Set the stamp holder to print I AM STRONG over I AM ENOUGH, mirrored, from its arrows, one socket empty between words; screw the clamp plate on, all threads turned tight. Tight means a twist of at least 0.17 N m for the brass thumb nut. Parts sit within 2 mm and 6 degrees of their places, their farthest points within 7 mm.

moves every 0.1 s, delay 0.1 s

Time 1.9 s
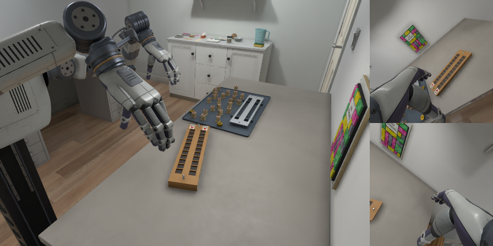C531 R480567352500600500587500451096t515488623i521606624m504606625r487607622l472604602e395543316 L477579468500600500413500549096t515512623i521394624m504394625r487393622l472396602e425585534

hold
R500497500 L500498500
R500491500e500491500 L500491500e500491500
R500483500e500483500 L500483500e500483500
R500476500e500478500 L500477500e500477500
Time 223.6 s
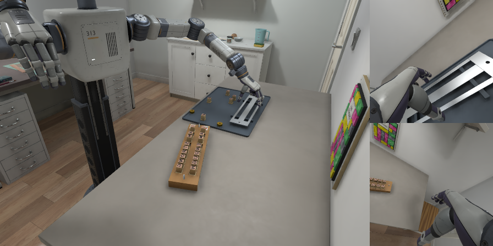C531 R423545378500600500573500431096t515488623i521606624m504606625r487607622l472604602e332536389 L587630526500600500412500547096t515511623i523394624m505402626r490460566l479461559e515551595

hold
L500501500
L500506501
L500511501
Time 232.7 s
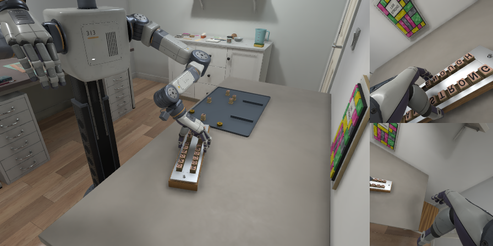C531 R423545378500600500573500431096t515488623i521606624m504606625r487607622l472604602e332536389 L510635433500600498402501519083t515503624i524406625m507405625r490458556l478458551e517577515

Lt500491501i499506500m500504500
L500499500t499500500i500501500m500500501
L500490500t500502500i500498500m500498500
L500480501t500503500i500496500m500496500
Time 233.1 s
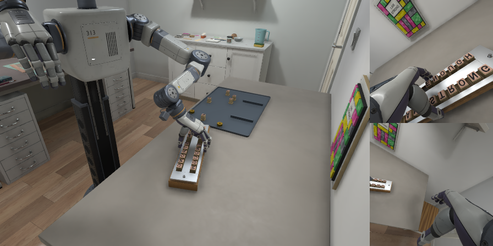C531 R423545378500600500573500431096t515488623i521606624m504606625r487607622l472604602e332536389 L509635433500600498402501519086t514505624i524405625m507404625r490458556l478458551e517576515

L503471506t501506499i500494500m500491499r500501502l500501501
L508468513501499500500t500495501i500502501m499507500r501502510l501503509
L516474526501498500500t500486500i499513500m499513500e514485522
L523484538500496501500i499512500e516488536
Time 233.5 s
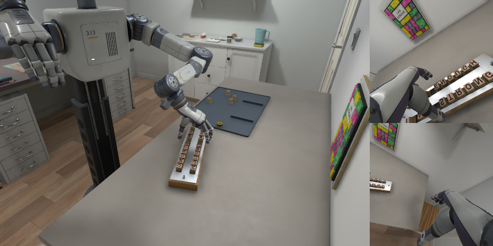C531 R423545378500600500573500431096t515488623i521606624m504606625r487607622l472604602e332536389 L512622437501600498402501518087t515505624i524403626m506404625r490460562l479461556e521571520

L530493548500495501500t500489499i500510499m500512500e516490548
L532498553500495500500t500488500i500511500m500512500
L533500554501495500500t500487500i500512500m500512500
L532500553501495500500t500488500i500511500m500505500
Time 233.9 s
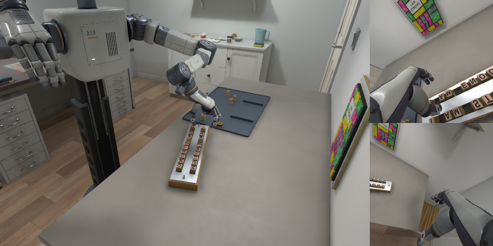C531 R423545378500600500573500431096t515488623i521606624m504606625r487607622l472604602e332536389 L524620457500600498401500511053t515488624i524420625m506421625r491460566l479461559e527567543

L532501553501495500500t500496500i500505500m500505500e501489555
L531502552500495500500t500498500i500503500e498486553
L527508545500496500500t500501500i500501500m501500500e495489545
L522515536500496500500t500496500i500503500m500501500r500500499e494494534
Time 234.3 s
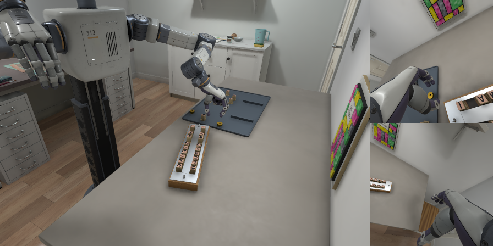C531 R423545378500600500573500431096t515488623i521606624m504606625r487607622l472604602e332536389 L538620479500600499400500504038t515480624i524427625m506427625r491460566l479461559e526563565

L513521522t500498500i500501500r499500500
L507523510501499500500t500495499i500503499m500504499r500500499
L502518503t500501500i500499500m501500500r500500501
L501510500t500501500m500500501
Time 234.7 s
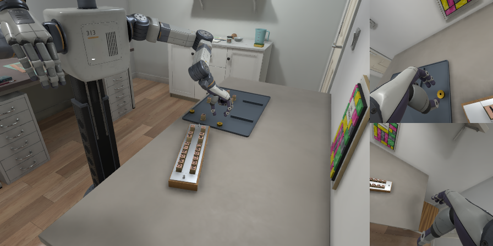C531 R423545378500600500573500431096t515488623i521606624m504606625r487607622l472604602e332536389 L543629488500600500400500501032t515477624i524430625m506429625r490460566l479461560e525564570

L500504500t500501501m500499501
hold
hold
hold
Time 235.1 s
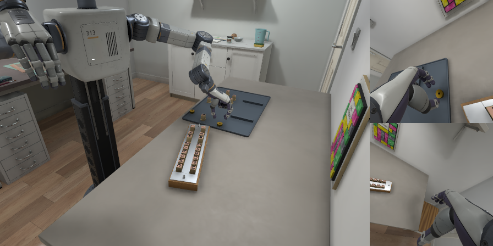C531 R423545378500600500573500431096t515488623i521606624m504606625r487607622l472604602e332536389 L543631488500600500400500501035t515478625i524428625m506428626r490460567l479461560e525564570

hold
L500506499
L500511499
L500516500
L500518500
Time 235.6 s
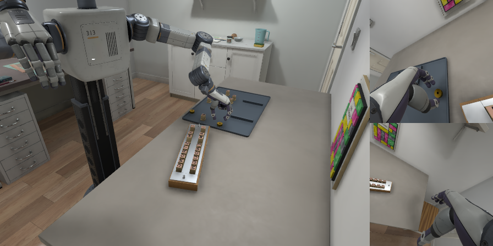C531 R423545378500600500573500431096t515488623i521606624m504606625r487607622l472604602e332536389 L543634488500600500400500501035t515478625i524428625m506428626r490460567l479461560e524566569

L500516500
L500511500
L500505500
hold
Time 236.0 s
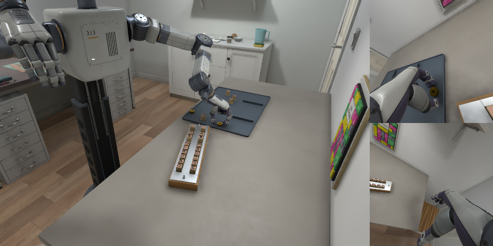C531 R423545378500600500573500431096t515488623i521606624m504606625r487607622l472604602e332536389 L543640488500600500400500501035t515478625i524428625m506428626r490460567l479461560e524568568

hold
Lt500494500i500505500m500506500
hold
Lt500494500i500505500m500506500
Lt500495500i500505500m500506500
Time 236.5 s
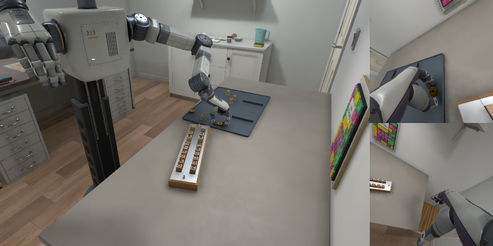C531 R423545378500600500573500431096t515488623i521606624m504606625r487607622l472604602e332536389 L543640488500600500400500501025t515473625i524433625m506433626r490460567l479461560e524568568

Lt500495500i500505500m500506500
Lt500500499i500505500m500501499
Lt500497499i500501500m500503499
Lt501491498i500502499m500505498r500500499l500500499
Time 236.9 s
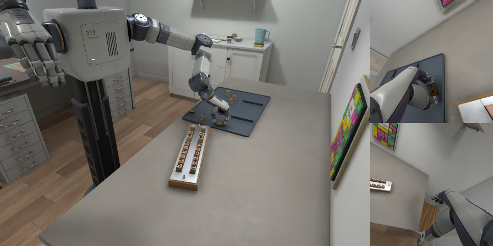C531 R423545378500600500573500431096t515488623i521606624m504606625r487607622l472604602e332536389 L543639488500600500400500501021t515473625i524437626m507436626r490460567l479461560e524568568

Lt501485496i499504498m499508497r500500497l500500498
Lt501482495i499506498m499509497l501500497
Lt501484495r500500497
Li499507498m500509496r500500497l501499497
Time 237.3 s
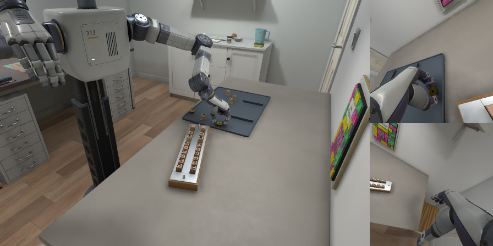C531 R423545378500600500573500431096t515488623i521606624m504606625r487607622l472604602e332536389 L543640488500600500400500501018t515470624i524437625m506436626r490460564l479461557e524568568

Lt501485496r500500497
Lr500500497l500500498
Lr500500497l500500498
L500495500
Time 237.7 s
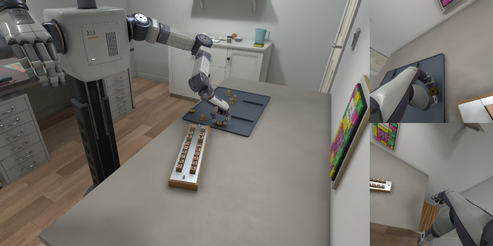C531 R423545378500600500573500431096t515488623i521606624m504606625r487607622l472604602e332536389 L543640488500600500400500501018t515470625i524438625m506437626r491460560l479461554e524568568

L500486500i499506498r500499497l500499498
L500475500
L499467500501499500500e504485502
L493465497500495500500r499499499l500499499
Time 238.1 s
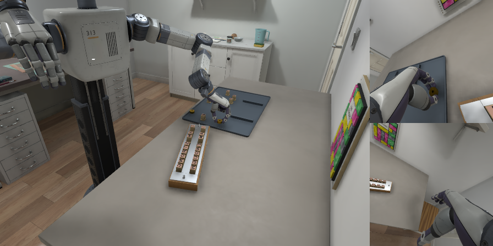C531 R423545378500600500573500431096t515488623i521606624m504606625r487607622l472604602e332536389 L543632488500600500400500501018t515470625i524438625m506437626r491459557l479460552e525564569

L484469491500489500500
L472477484500482501500
L461487479501475501500r500498499l500499499e505513449
L457498477501472500500e503512441
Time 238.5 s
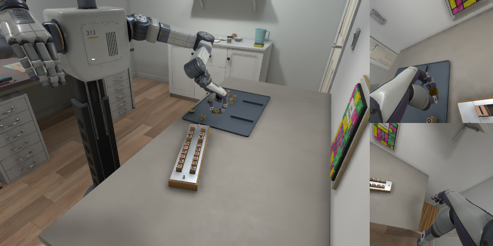C531 R423545378500600500573500431096t515488623i521606624m504606625r487607622l472604602e332536389 L534620483500600499402499481018t515470625i524438625m506437626r490458556l478459551e527566557

L459508478501473500500e502500440
L468515483500479500500e501490450
L482518491500488500500e500490470
L492517496500494500500e500495485
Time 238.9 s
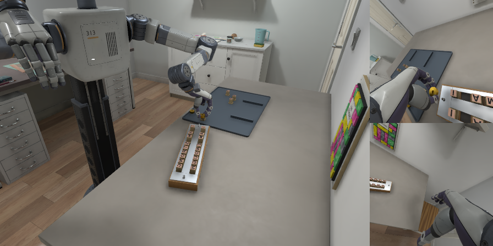C531 R423545378500600500573500431096t515488623i521606624m504606625r487607622l472604602e332536389 L519624475500600499414500449018t515470625i524438625m506437626r490457556l478458550e527564537

L497511499e500496492
L499506500e501497498
hold
hold
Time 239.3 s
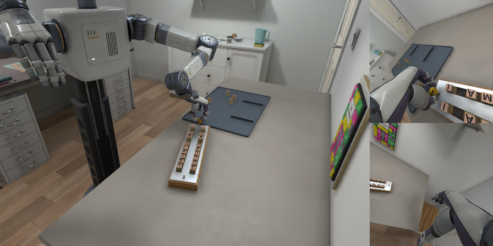C531 R423545378500600500573500431096t515488623i521606624m504606625r487607622l472604602e332536389 L518629475500600500416500446018t515470625i524438625m506437626r490457556l478458550e527563535

hold
hold
hold
L501501499
L501502499
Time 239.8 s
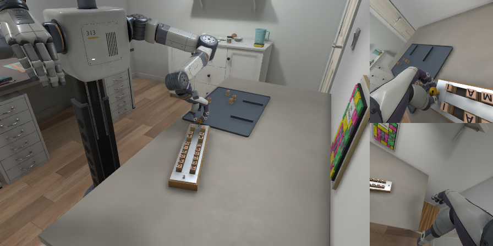C531 R423545378500600500573500431096t515488623i521606624m504606625r487607622l472604602e332536389 L518629475500600499416500446018t515470625i524438625m506437626r490457556l478458550e527563535

L500503499
L500505500
L500506500
L500506500
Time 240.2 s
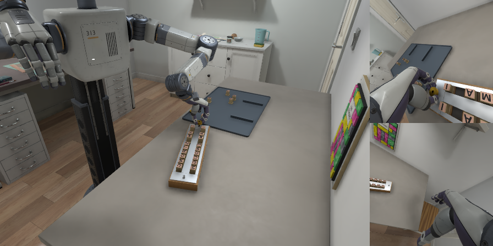C531 R423545378500600500573500431096t515488623i521606624m504606625r487607622l472604602e332536389 L518630474500600499415500447018t515470625i524438625m506437626r490457556l478458550e527564535

L500506501
L500506501
L500500500t500484495m500507498
L500499501
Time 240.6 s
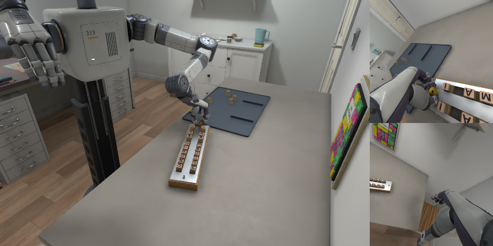C531 R423545378500600500573500431096t515488623i521606624m504606625r487607622l472604602e332536389 L518631474500600499416500446018t515471625i524438625m506437625r490457556l478458550e527565535

hold
hold
hold
hold
L500500501500514500500
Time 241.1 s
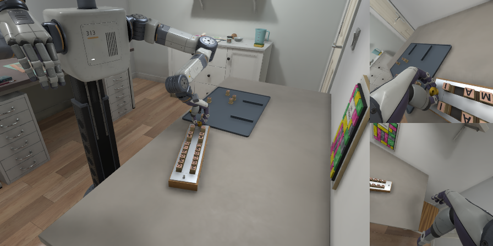C531 R423545378500600500573500431096t515488623i521606624m504606625r487607622l472604602e332536389 L518631474500600499416500447018t515471625i524438625m507437626r490457556l478458550e527565535

L499500500500530500500
L499501501500545500500e507482528
L500501501500554500500
L500500501500554500500
